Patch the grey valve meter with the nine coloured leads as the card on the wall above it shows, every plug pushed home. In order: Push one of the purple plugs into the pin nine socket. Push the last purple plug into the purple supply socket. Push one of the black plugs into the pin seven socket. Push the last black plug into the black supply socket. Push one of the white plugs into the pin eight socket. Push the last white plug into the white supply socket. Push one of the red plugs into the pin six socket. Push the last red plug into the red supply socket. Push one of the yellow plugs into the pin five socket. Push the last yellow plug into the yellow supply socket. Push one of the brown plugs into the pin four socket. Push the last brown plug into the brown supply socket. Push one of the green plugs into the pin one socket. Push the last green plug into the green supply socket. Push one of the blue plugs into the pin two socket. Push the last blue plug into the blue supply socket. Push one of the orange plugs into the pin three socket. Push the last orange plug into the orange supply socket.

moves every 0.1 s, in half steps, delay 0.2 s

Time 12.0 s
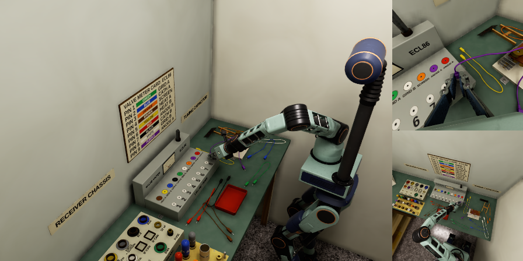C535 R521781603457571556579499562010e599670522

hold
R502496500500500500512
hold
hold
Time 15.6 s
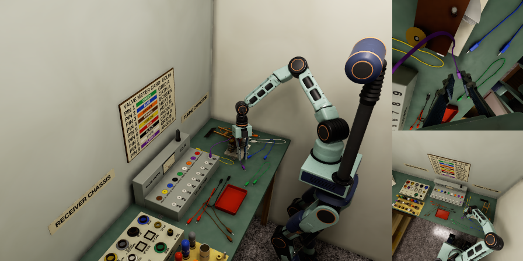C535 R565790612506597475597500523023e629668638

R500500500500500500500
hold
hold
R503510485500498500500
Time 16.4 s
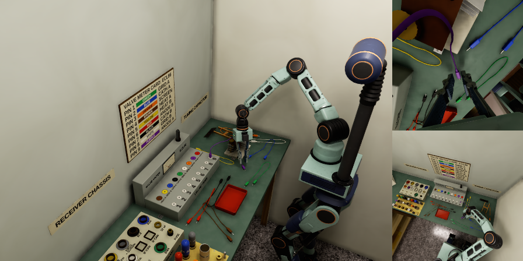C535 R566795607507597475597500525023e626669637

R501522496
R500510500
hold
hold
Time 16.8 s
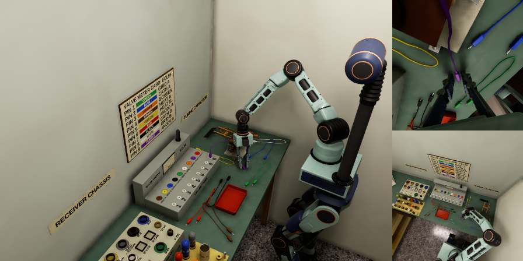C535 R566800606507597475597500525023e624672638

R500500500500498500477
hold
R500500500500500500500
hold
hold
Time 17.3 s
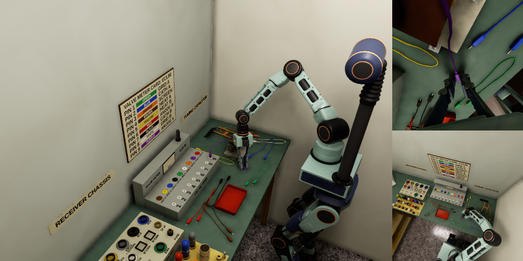C535 R566800606507597475597500526011e624672638

hold
hold
hold
R503490491500486500500
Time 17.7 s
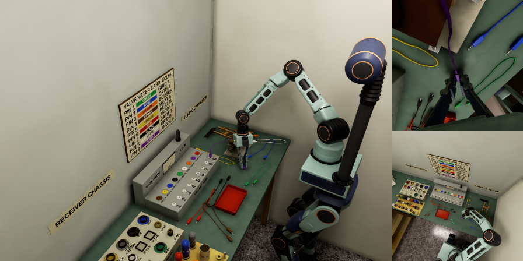C535 R566800606507597475597500526010e624672638

R505482481502472500500
R507484470502466502500
R510492464500466500500
R510498462500466500500
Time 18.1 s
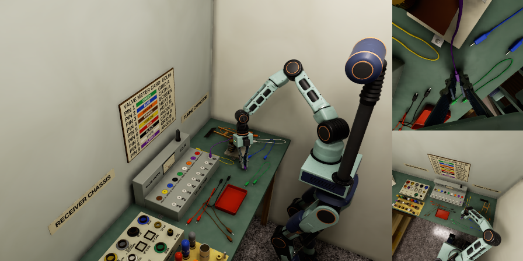C535 R567797603510597477592500538010e624671637

R510506464500468498500e476502488
R507512470498470498500
R505518483498474500500
R503514491498484500500
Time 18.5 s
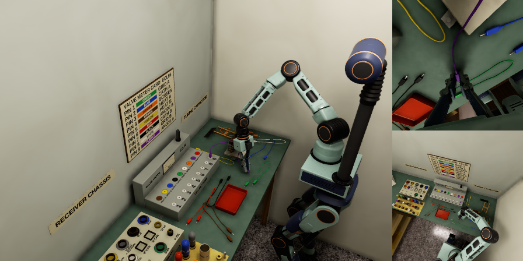C535 R569798595516597480579500562010e618672635

hold
hold
hold
R500500502502500500512
hold
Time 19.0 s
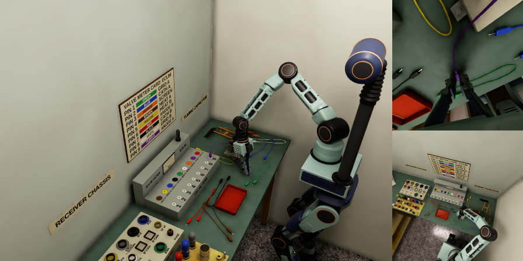C535 R569800594517597480574500567010e617674635

R500500500500500500500
hold
hold
hold
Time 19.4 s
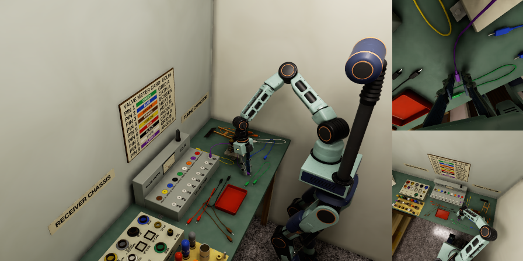C535 R569800594517597481574500567023e616674635

R498496500490500490500
R496492503480498479500
R495490505475496476500
R496490503475496476500
R498490502475496476500
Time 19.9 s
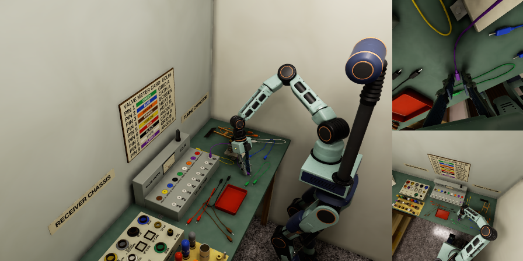C535 R569799594524594474574499568023e616679637

R498492500476496478500
R498498500478498479500
R498506500483498483500
R500516500490498492500
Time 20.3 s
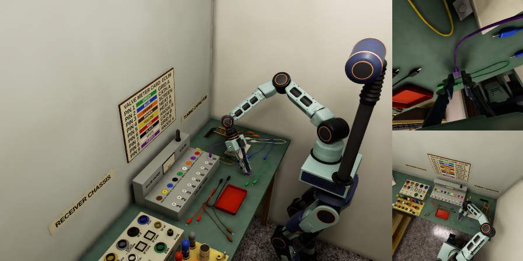C535 R568797595541582459571500570023e612692641

R500522500
R500516500
R500506500
hold
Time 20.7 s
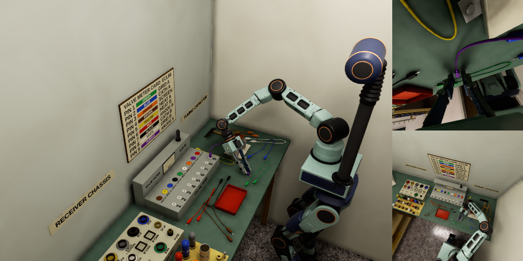C535 R568799595547574453571500571023e609701641

hold
R500502500500500500477
hold
hold
hold
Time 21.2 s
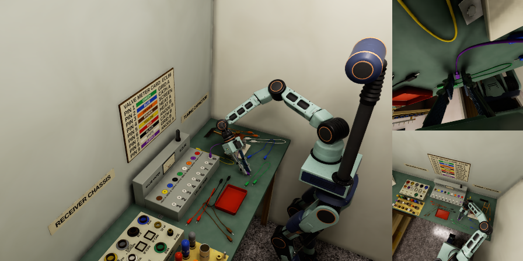C535 R568800595547574453571500571022e608701641

hold
hold
hold
hold
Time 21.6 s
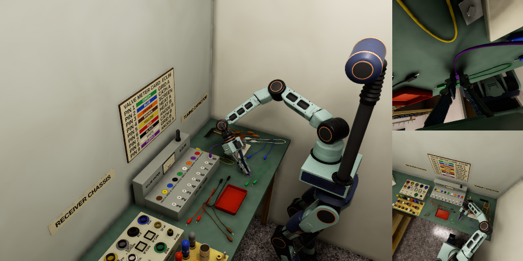C535 R568800595547574453570500571011e608701641

R498476500505500503500
R494452501509502507500e511446494
R482436501519502513500e513418483
R468434502523500518500
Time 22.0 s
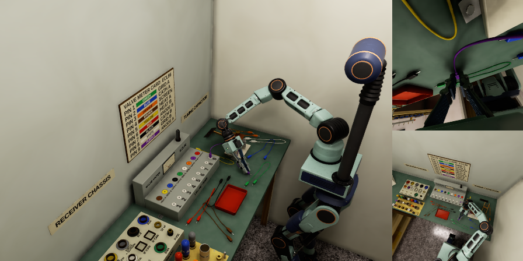C535 R568797595546576454571500571010e609700641

R454438502528500521500
R446446503528500523500
R440452506530500523500
R438456507528502523500
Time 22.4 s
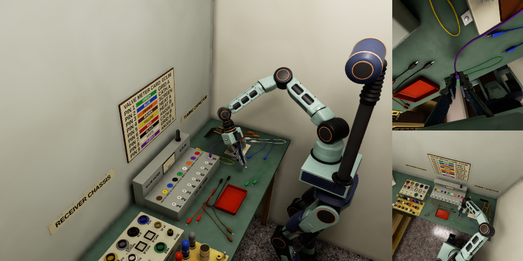C535 R558782595532591472571496570010e611678634

R436460505528502523500
R436464505529502525500
R434466505529502525500
R434466507529502525500
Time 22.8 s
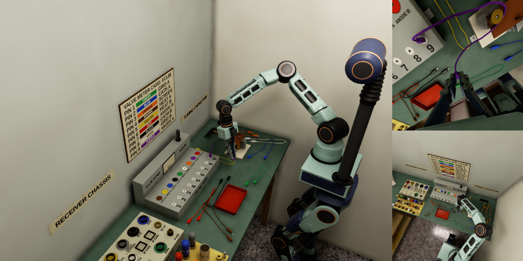C535 R544773597515599493573494568010e610666624

R432468508529502525500
R432468506529500525500
R432470506529500525500
R432472508529502527500
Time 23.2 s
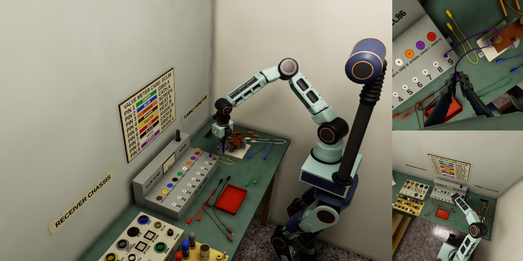C535 R532767598499599512575493566010e608661616

R432476508527502528500
R430478508527502526500
R428484508527500526500
R428494508527500528500
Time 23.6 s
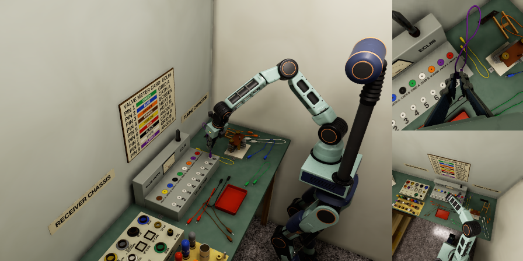C535 R517761600481593532577494563010e605656606

R430512508527500528500
R438532507527500528500
R458554503525500526500
R480566501522500523500
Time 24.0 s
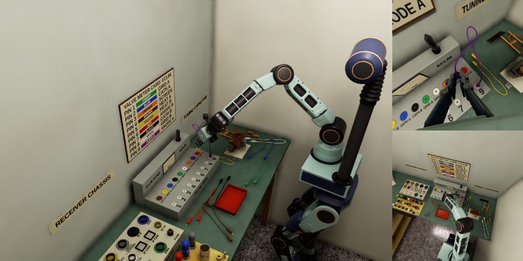C535 R502761602465579550578496562010e597659596

R496558501513500514500
R500540500
R502522502500500500500
R502512502
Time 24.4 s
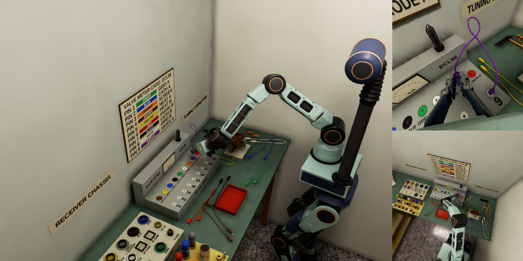C535 R497772602455567559579499562010e588666589

hold
hold
hold
hold
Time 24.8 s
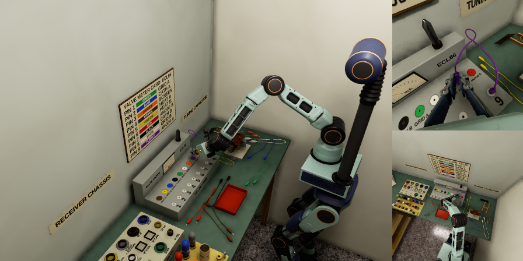C535 R498775602455567559579499562010e587668589

hold
hold
R502508500
R502514500
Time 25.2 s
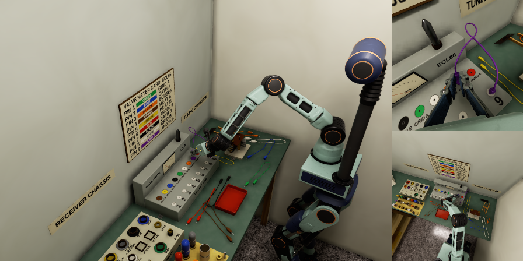C535 R498775602455567559579499562010e587668589

R502516500
R502514500
R500512500
R500512500
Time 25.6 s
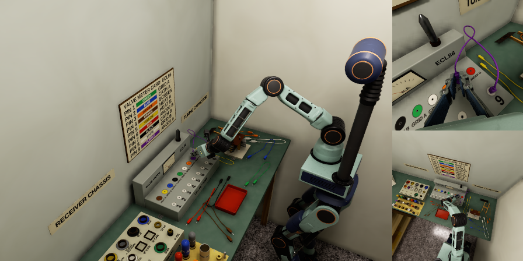C535 R498777602455567559579499562010e586669589

R500510500
R500508500
hold
R500504500
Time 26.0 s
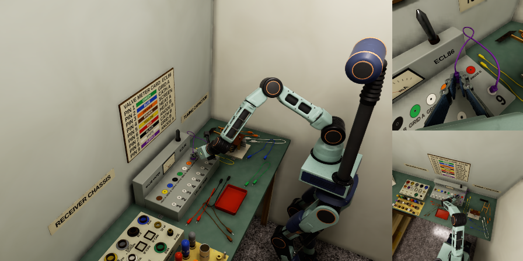C535 R498779602455567559579499562010e585671589

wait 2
R500512500
R500520500
R500526500
R500530500
